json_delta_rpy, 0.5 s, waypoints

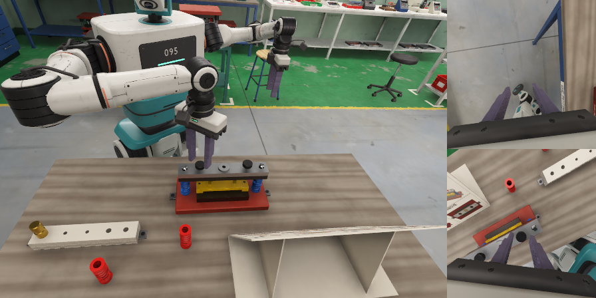R 419 -93 171, -1 0 -100, -96 -29 0, 43. L 270 420 179, 0 0 -100, 81 -58 0, 60. Base. Camera 804 -397 643, -53 54 -66, 67 74 7

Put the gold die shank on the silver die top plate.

{"right": {"position": {"x": -27.6, "y": -83.6, "z": 27.1}, "rotation": {"roll": 0.0, "pitch": -0.3, "yaw": 25.7}, "grip": 0.38}, "left": {"position": {"x": -0.2, "y": 0.1, "z": 0.3}}, "base": {"forward": -0.1, "left": 0.0, "turn_left": 0.0}}
